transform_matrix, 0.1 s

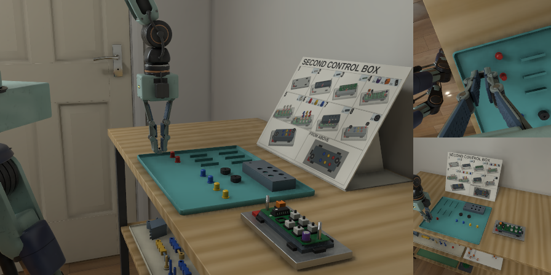R 278 355 52, 0 0 -100, 79 61 0, 11. Base. Camera 708 -655 338, -28 93 -24, 96 29 0
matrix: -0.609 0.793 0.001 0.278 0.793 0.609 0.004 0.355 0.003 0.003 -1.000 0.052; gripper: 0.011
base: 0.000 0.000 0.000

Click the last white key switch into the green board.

matrix: -0.608 0.794 -0.002 0.311 0.794 0.608 0.003 0.323 0.003 0.000 -1.000 0.065; gripper: 0.000
